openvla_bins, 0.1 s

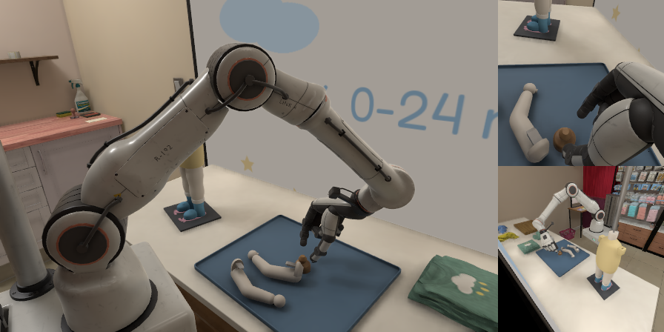R 166 222 891, -36 90 26, -23 -35 91, 29, tips 22 32 177, 22 102 178, 9 62 105, -14 57 94, -30 56 85. Base. Camera 618, -6 -93 -37

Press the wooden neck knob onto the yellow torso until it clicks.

125 134 129 128 128 128 42 128 129 128 128 127 128 128 128 128 128 128 128 128 128 128 128 128 128
